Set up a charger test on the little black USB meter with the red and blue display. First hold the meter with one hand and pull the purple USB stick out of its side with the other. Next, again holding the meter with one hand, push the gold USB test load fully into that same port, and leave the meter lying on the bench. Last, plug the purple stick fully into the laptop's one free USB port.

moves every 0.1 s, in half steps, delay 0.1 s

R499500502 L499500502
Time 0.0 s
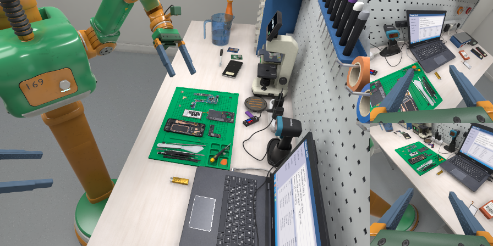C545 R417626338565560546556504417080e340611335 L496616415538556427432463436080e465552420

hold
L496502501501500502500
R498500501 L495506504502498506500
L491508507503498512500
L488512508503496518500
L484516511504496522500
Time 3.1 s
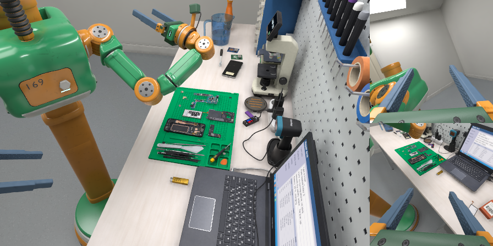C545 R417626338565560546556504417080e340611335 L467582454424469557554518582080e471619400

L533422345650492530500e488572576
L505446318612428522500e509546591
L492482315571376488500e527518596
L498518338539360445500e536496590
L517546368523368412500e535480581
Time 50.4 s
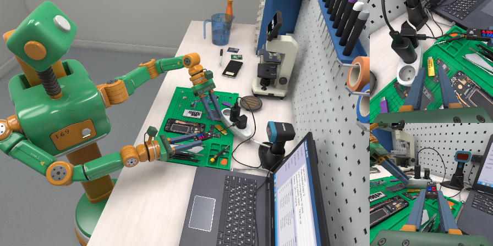C545 R508672400592510537537500407024e403666362 L526678430538574445418500443027e459654482

L501508496
L501508496
L501508496
L501508496500498500500
L503508495
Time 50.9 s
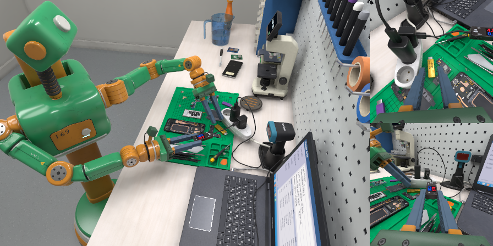C545 R508672400592510537537500407024e403666362 L527681429539574445418500442027e460654482

L501508498
L501508498
L501508498499498498500
L499508496
L499508496e503508497
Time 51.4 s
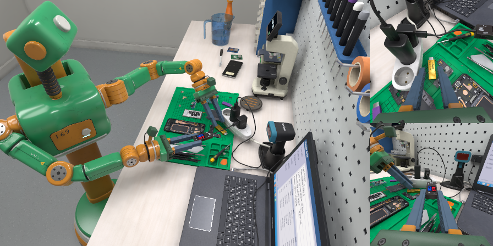C545 R508672400592510537537500407024e403666362 L528684428540574446419500441027e460654481

L499508498e503506497
L499510498e503504497
L499508498
L499508498
L499508498
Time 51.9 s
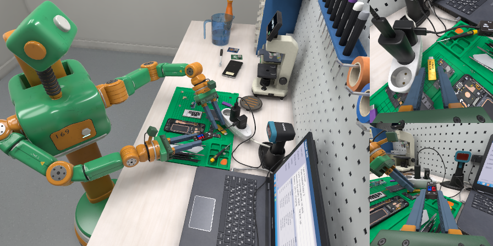C545 R508672400592510537537500407024e403666362 L529686427540574446419500441027e460656481

L498508499
L498506499
L498506499
L498506499
L496506501
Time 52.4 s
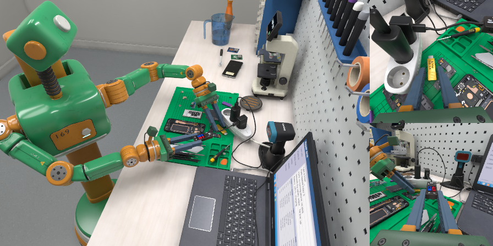C545 R508672400592511537537500407024e403666362 L529689427540574446419500441027e460656481

L496506501
L498498501
hold
hold
hold
